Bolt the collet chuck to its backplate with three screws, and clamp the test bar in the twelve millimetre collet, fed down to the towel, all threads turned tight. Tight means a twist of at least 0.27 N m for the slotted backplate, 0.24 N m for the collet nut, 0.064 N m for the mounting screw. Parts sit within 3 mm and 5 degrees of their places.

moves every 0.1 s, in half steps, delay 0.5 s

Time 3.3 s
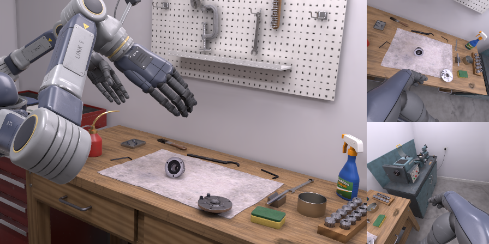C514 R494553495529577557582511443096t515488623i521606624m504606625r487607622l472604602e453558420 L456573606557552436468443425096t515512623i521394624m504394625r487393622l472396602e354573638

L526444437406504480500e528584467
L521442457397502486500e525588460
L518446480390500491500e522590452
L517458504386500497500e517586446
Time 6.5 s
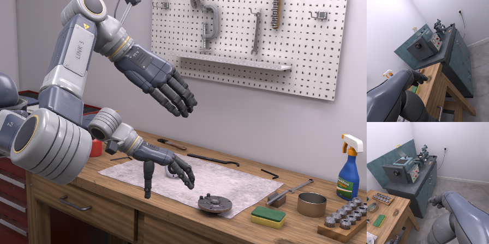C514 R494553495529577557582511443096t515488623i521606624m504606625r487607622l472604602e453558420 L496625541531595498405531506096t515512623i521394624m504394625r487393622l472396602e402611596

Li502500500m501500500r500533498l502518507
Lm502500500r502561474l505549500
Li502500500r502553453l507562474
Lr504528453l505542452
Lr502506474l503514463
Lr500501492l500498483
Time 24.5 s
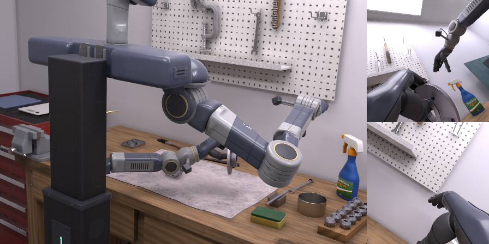C514 R612601648518579559540440569096t515488623i521606624m504606625r487607622l472604602e563600531 L551633649594531513469595495000t514464622i523449623m503450623r490456556l478458551e420647631

L438516501499500507500m499509495
L452522500499500507500
L470528499499500509500
L485532500497500510500m500511494
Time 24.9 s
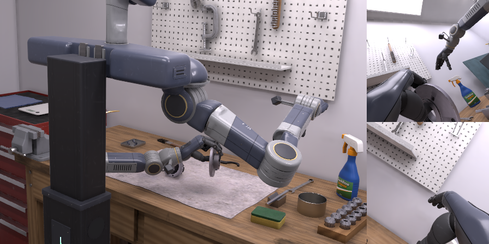C514 R612601648518579559540440569096t515488623i521606624m504606625r487607622l472604602e563600531 L536636649593535513466594495000t515464622i523449623m506449623r490457556l478458551e406645625

L496534500497500510500
L504532500500500511500
L512526502500498511500i497510495m499509495
L518518501498500512500
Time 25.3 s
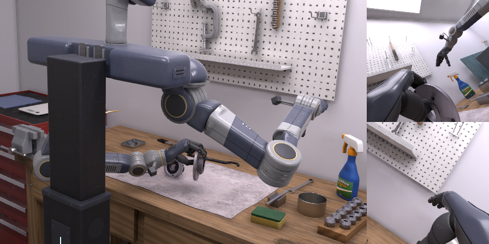C514 R612601648518579559540440569096t515488623i521606624m504606625r487607622l472604602e563600531 L523641650591539513461592495000t514464622i523449623m505449623r490457556l478458551e394642621

L524508501496500517500
L524506501496500523500
L518506501499500520500
L510506503499500513500t500469485
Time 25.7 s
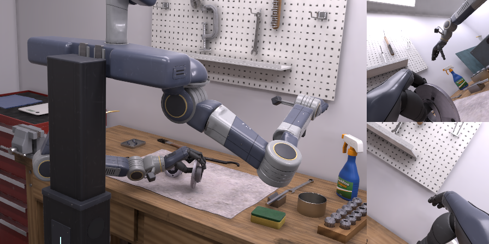C514 R612601648518579559540440569096t515488623i521606624m504606625r487607622l472604602e563600531 L524650650588546513454589494000t514464622i523449623m508448624r490457556l478458551e393641621

L503506503498500512500t501470485m496512493
L503506501499500509500
L503506503499500509500m497515491
L502506504500500511500m500517489
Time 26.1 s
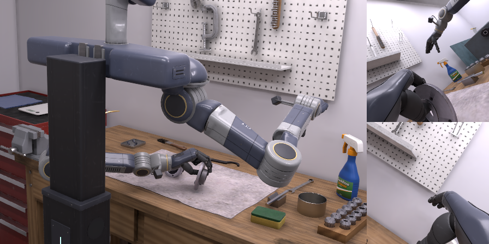C514 R612601647518579559540440569096t515488623i521606624m504606625r487607622l472604602e563600531 L529652651581557511443582492000t512463621i521448622m509447625r490457555l478458551e397643626

L506502504499500509500
L509500507498498512500t502472486m497514492e516498534
L509502507500498515500m497515491e522504511
L510502503500500515500i499511496m499517489e523508487
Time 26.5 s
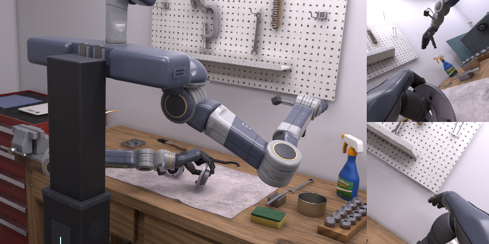C514 R612601648518579559540440569096t515488623i521606624m504606625r487607622l472604602e563600531 L531653651576564511437577491000t512462621i521447623m504446625r490457555l478458551e398643634

L509502501498502516500e525512471
L512506502498502522500m497515491e542518444
L515510500497502529500e567520406
L516512498496502534500t503471485m498517489e590510381
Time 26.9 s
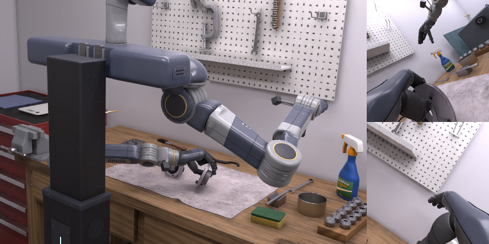C514 R612601648518579559540440569096t515488623i521606624m504606625r487607622l472604602e563600531 L533655652568573511428569488000t512462621i521447622m505446625r490457555l478458551e402643646

L516512498497502536500
L517510504496502534500
L517508500495502535500
L516506502495500535500
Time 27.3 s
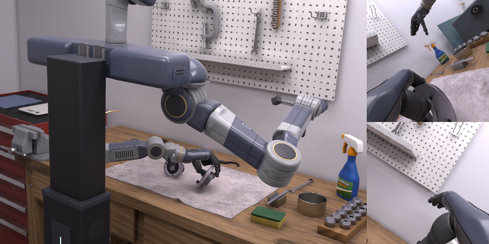C514 R612601648518579559540440569096t515488623i521606624m504606625r487607622l472604602e563600531 L535657652556582509419557487000t512462621i522447623m505446625r490457555l478458551e407645639

L514504503495500535500
L513504501495500535500
L513502499496500534500t505472486m497518488
L511502500496500534500
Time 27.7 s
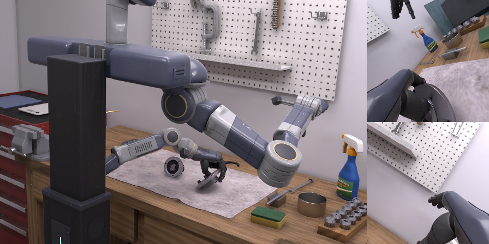C514 R612601647518579559540440569096t515488623i521606624m504606625r487607622l472604602e563600531 L539661652532595505406532487000t511462621i522447623m507446625r490457555l478458551e429645616

L509502501496500532500
L505500502498500522500
L503496501499500513500m497519487
L499494498499500507500
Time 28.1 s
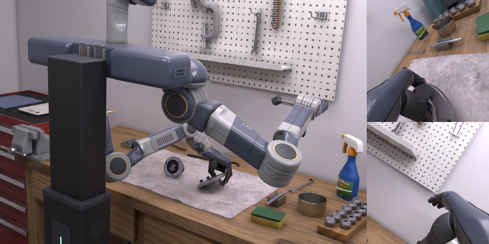C514 R612601648518579559540440569096t515488623i521606624m504606625r487607622l472604602e563600531 L541664653505600500401505486000t512461621i522447623m507446625r490457555l478458551e450637609

hold
L497492499501500502500t505472486i499511496m498520486
hold
L497496499t504476489i499509497m499518489
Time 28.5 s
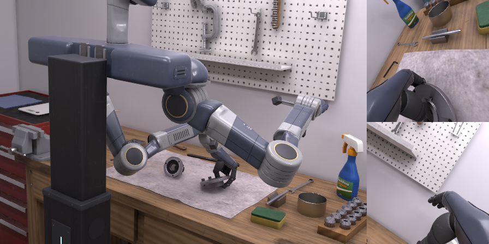C514 R612601648518579559540440569096t515488623i521606624m504606625r487607622l472604602e563600531 L543666653485599498402485486000t513461621i522447623m508446625r490457555l478458551e462630610

L497498499500500500500t501490497i499504499m499508496
L499496498t499500500i499500500m499500500r501500500
Lt500501500i499498500m500498500r501500500
Lt500502499i500498499m500498499r499500500
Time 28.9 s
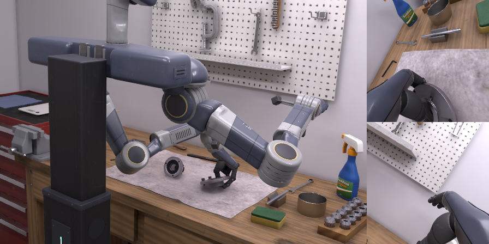C514 R612601648518579559540440569096t515488623i521606624m504606625r487607622l472604602e563600531 L543665653483599498402483486000t513461621i523447623m507446625r490457554l478458551e464629610

Lt501503500i500497500m500497499r499500500
Lt501512501i500488501m500486499r499501504l500501503
Lt502524502i501478501m500477499r500502509
Lt502518502i500475500m500482500r500501507l501502506
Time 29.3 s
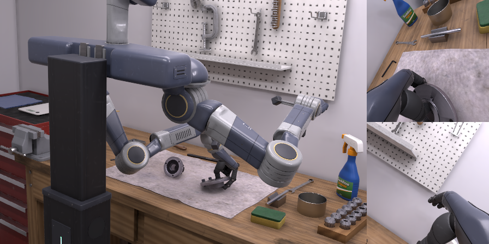C514 R612601648518579559540440569096t515488623i521606624m504606625r487607622l472604602e563600531 L543666653484599498402483486004t512463622i522445624m506444626r491457554l478458551e464629610

Lt501509501i500481499m500492500r500501503l500501503
Li500490498r500500502l500500503
Lt500501500i501504500r500500502l500500502
Li501509501r500500502
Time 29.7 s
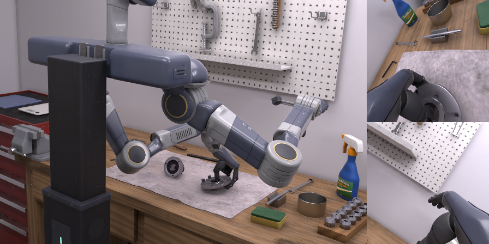C514 R612601648518579559540440569096t515488623i521606624m504606625r487607622l472604602e563600531 L543665653483599498402483486032t513476623i523429625m506429625r490459559l478459553e465628610

L498500501t501502501r500500502
L500500500i500504501l501500501
L502500499
L503500501
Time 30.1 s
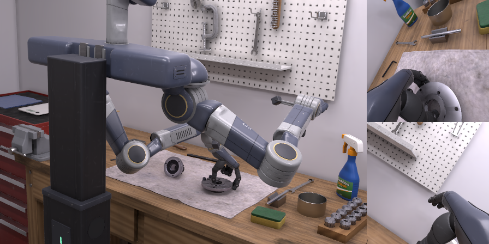C514 R612601648518579559540440569096t515488623i521606624m504606625r487607622l472604602e563600531 L543665653483599498402483486054t515484624i523411624m506420625r490459563l478460557e465628611

L504500500r500501501l500501501
L504500500t500499500
L504500500
L504500500
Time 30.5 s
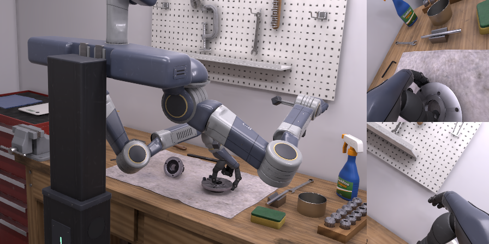C514 R612601648518579559540440569096t515488623i521606624m504606625r487607622l472604602e563600531 L544665653483598498403483486051t515486625i524420625m506420625r490459565l479460559e465628611

L503500501
Li500497500
L500498500
L500496500i500496500m501499500
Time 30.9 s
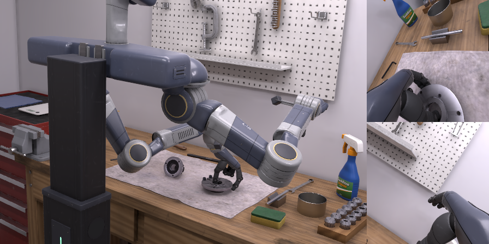C514 R612601648518579559540440569096t515488623i521606624m504606625r487607622l472604602e563600531 L545666653483598498402483486050t515486625i524422625m506421625r490460566l479461560e466628611

L498484501
L497472499i500499500
L497458499i500501500
L496448500
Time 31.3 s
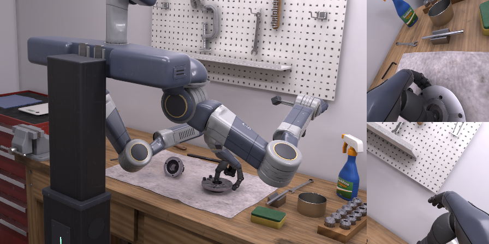C514 R612601648518579559540440569096t515488623i521606624m504606625r487607622l472604602e563600531 L546666653483599498402483486049t515486625i524422625m506421625r490460566l479461560e467627611

L496446500m499500500
L497450499i500501500e521478494
L497462499
L497476499
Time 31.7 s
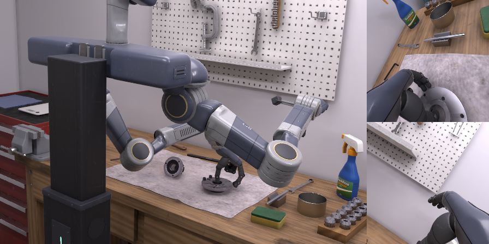C514 R612601648518579559540440569096t515488623i521606624m504606625r487607622l472604602e563600531 L546662653483599498402483486051t515486625i524419625m507420625r490460566l479461560e468626611

L498488501
hold
L496498500
hold
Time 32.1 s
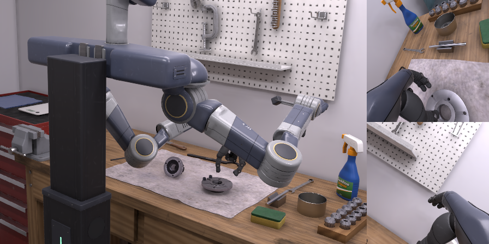C514 R612601648518579559540440569096t515488623i521606624m504606625r487607622l472604602e563600531 L546650653483599498402483486050t515486625i524420625m506420625r490460566l479461560e472622610

hold
hold
Ri501500500m501500500r500484501l500495502
Ri502500500r500456492l502471507
Ri502500500m502500500r502439465l506443491
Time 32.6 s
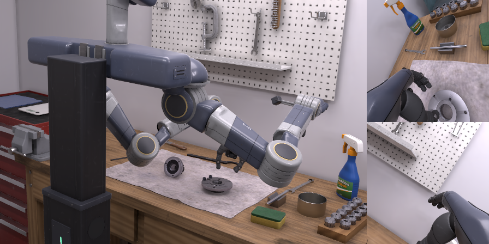C514 R612601648518579559540440569096t515488623i521606624m504606625r487607622l472604602e563600531 L546648653483599498402483486050t515486625i524421625m506420625r490460566l479461560e472621610

Rr503454448l507443463
Rl504469455
Rr501497482l500494469
Rl500500490
Rt500502501i500496501m500498500r500501496l501501496
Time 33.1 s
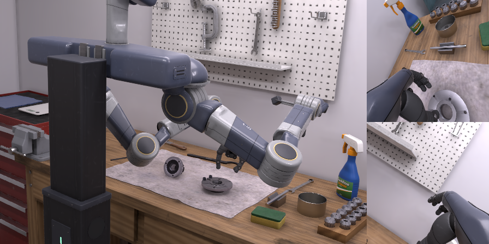C514 R612601648518579559540440569096t515488623i523605624m505606625r488559610l474570608e563600531 L546648653483598498402483486050t515486625i524421625m506420625r490460566l479461560e472621610

R488502503497496499500t500511501i500486501m500489500 L491492506501498497500
R477506507497492499500t500511501i501486501m500488500 L486480514502496495500
R461512516493486499500t500513500i501489500m500488500l500500499 L476462527503494490500
R444520523488478498500t500505500i500496500m500495500 L468442539504490488500
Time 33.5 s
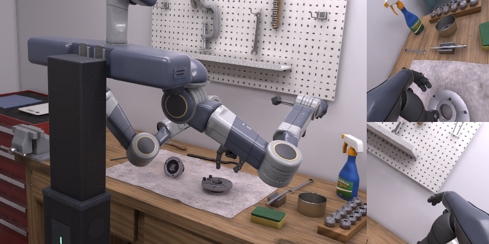C514 R612601648518579559540440569096t515488623i523606624m506606625r490539570l478539563e563600531 L546648653483598498402483486050t515486625i524421625m506420625r490460566l479461560e472621610

R431526526487472499500t500505500m500495500e508498514 L462426546505488485500
R423530529487470499500t500507500i500498500r500500499e509500518 L459416549506488483500
R420532532486468497500t500502500i500499500m500499500e514498524 L458418551506488483500
R418532533486468497500m500499500e517496530 L457424554506486483500
